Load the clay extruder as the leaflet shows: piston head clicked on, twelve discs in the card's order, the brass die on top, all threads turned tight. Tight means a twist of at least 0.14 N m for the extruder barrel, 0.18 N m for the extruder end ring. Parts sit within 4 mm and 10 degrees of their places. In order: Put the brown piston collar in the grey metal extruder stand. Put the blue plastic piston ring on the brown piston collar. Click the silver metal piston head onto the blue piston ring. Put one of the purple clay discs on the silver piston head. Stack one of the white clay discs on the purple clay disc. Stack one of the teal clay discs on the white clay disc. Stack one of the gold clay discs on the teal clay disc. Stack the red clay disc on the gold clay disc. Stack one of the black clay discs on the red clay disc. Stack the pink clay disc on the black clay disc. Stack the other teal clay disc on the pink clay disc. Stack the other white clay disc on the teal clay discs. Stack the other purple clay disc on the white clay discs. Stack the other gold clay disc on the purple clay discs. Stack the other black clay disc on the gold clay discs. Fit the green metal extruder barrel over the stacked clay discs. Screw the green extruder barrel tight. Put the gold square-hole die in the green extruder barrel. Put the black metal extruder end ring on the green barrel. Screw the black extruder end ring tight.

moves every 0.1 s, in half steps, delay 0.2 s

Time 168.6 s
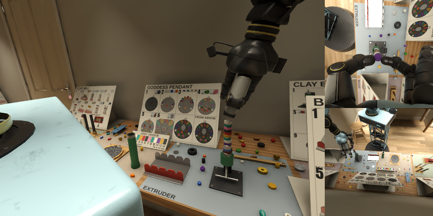C516 R542534347476595520547493588012t500479658i530611668m500514660r470611667e502373298

R500516500e507508512
R500518500t500503498e510508512
R500516500e510506509
R502512499e509506505
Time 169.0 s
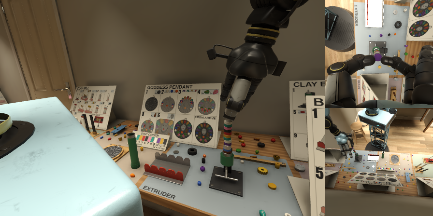C516 R542536347476595520547494588012t500479658i530611668m500514660r470611667e503374299

R502510499e507504505
R500506500
hold
R500502500
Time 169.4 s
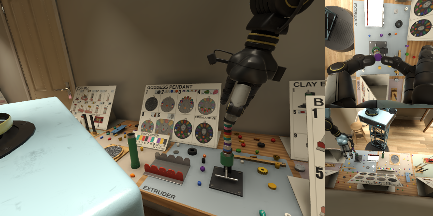C516 R542538347476595520547494588012t500479658i530611668m500515660r470611667e505375301

hold
hold
hold
R500498500t500501499i500503498m500498499
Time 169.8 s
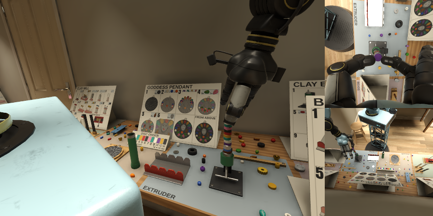C516 R542539347476595520547494588012t500480658i530611668m500515660r470611667e505375301

Rt500500501i500501500m500499500
Rt500499500m500501500
R500496500
R504486499500502500500t500498500m500503500r500502499
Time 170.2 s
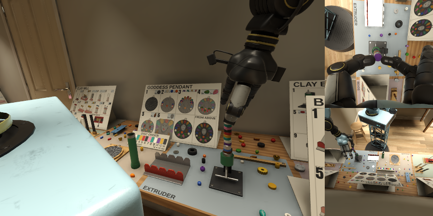C516 R542538347476595520547494588012t500479658i530611668m500515660r470611667e505375301

R512474495499504496500t500495500i500507494m500507500r500507495
R531478490497508490500t500494500i500510492m500508500r500510493
R550492485493514485500t500496500i500511491r500510492
R573516481489520478500i500508494r500507494
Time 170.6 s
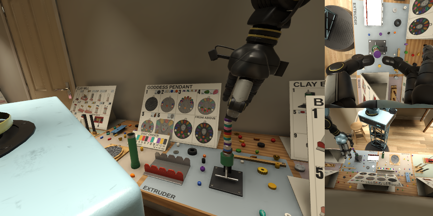C516 R544535347478596520548493587019t500476658i530614666m500519660r470615665e503374300

R585538477487524475500
R581558479485524473500i500502498r500505496
R571574488485522476500
R548594499486516477500r500503497
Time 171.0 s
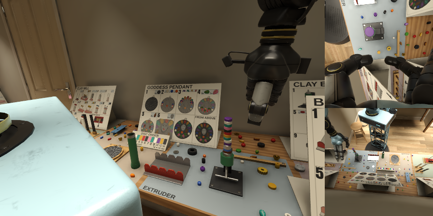C516 R559540342495599514560492580027t500473658i530624658m500524661r470621661e503375303

R528608505490512482500i500501499
R515614503493506488500
R510610500496502493500
R508598494499498496500
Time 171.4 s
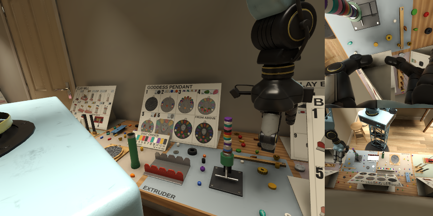C516 R569562342509599505567490574027t500473658i530624657m500524661r470624657e515389321

R506582492
R505560491500498497500
R502540493
R501520494
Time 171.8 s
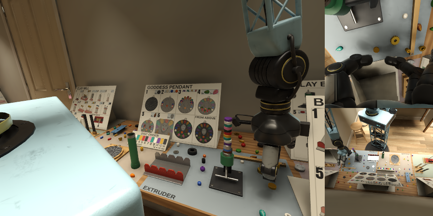C516 R571580340511599504566490574027t500473658i530624657m500524661r470624657e529401324

R500508497
hold
hold
hold
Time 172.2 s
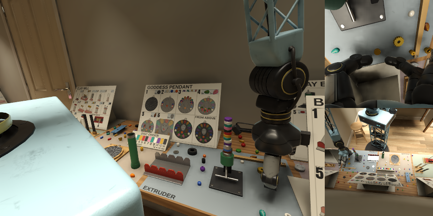C516 R571583340512599505566489574027t500473658i530624657m500524661r470624657e531403323

R500504500500496500500
R500508500500494500500
R500512500500494500500
R498512501500494500500
R500512503500494500500
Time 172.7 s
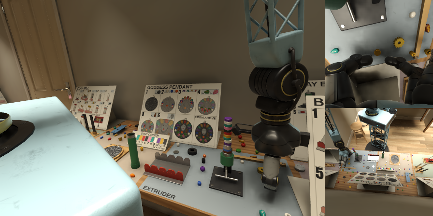C516 R571583340511599505564489576027t500473658i530624657m500524661r470624657e532404323

R501510502
R502512499
R499512498
R500512500
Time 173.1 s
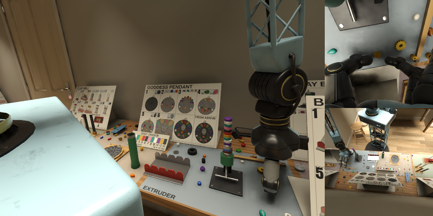C516 R571586340511599505561489578027t500473658i530624657m500524661r470624657e534406323

R500512500
R500512500
R500510500
R500506500
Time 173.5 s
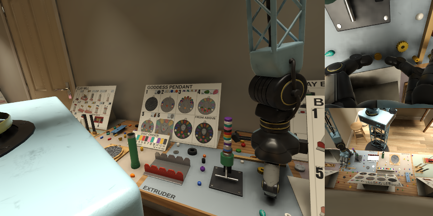C516 R571589340511599505561489578027t500473658i530624657m500524661r470624657e536408323

hold
hold
hold
Rt500504500m500496500
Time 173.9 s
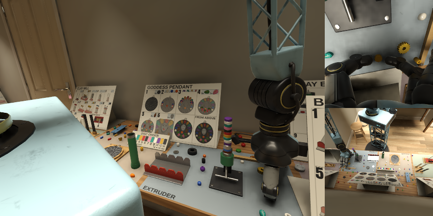C516 R571590340511599505561489578027t500473658i530624657m500524661r470624657e537409323

Rt500505500m500494500
Rt500505500
Rt500504500m500494500
Rt500503500m500494500
Rt500503500m500494500
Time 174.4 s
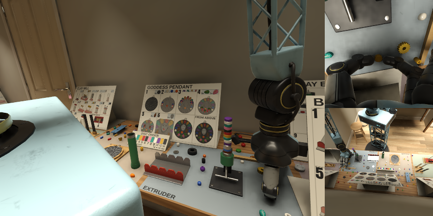C516 R571590340511599505561489578016t500478658i530624657m500518661r470624657e537409323

Rt500504500m500498500
Rt500501499i500499502m500497498r500499501
Ri500494505r500494505
Rt500500498i500493506m500496497r500493506
R500492500r500492506
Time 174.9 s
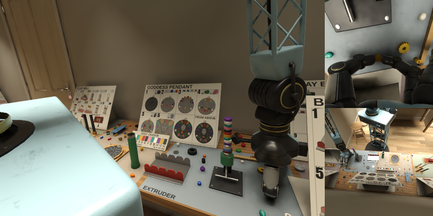C516 R571590340511599505561489578012t500480659i530625657m500515661r470624657e537409323

R500478503500502500500r500492506
R497456505500504500500
R495434507
R495416507t500503499i500503498m500497499r500497502
